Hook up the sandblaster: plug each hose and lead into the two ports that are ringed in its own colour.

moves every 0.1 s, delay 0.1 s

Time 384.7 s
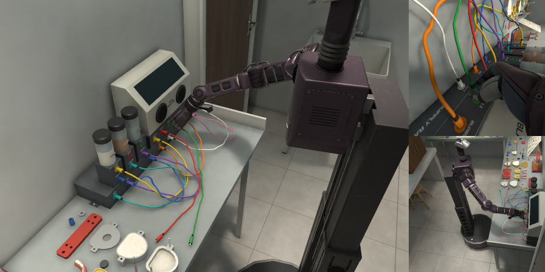C538 R471726556453576546458526413002t513529604i513550606m506538553r491536547l482535543e556655539

R494498501
R497499501
R498498501
Rt501517493i503482493
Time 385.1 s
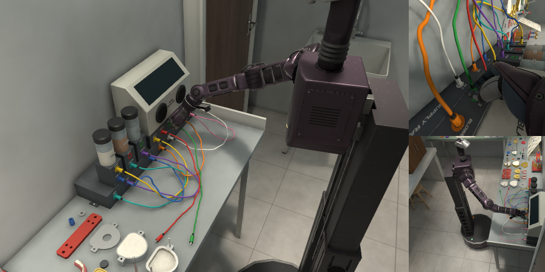C538 R469726557453576545458526413002t513530604i513551606m506538553r491536547l482535543e553655538

Rt501520492i504480491
Rt501522491i504477490
Rt502524489i505474488
Rt502528486i506471485
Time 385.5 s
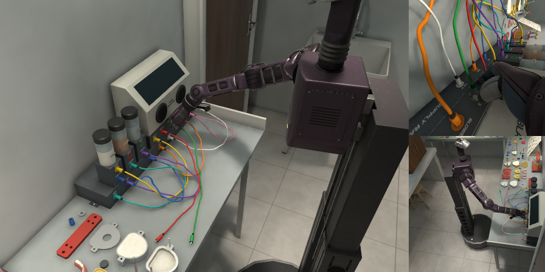C538 R469725557453576545458526413001t513530604i514550606m506538553r491536547l482535543e552655537

R498499501
R497500502
R496499502
R495499502
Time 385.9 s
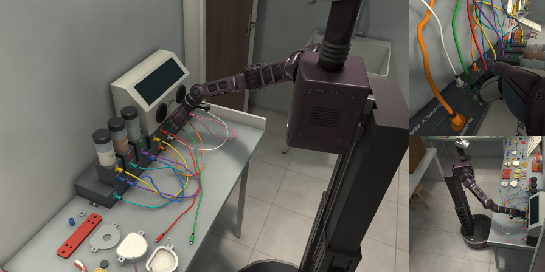C538 R469726557453576545459526413001t513531604i513550606m506538553r491536547l482535543e551655537

R494499503
R494498503
R494498503
hold
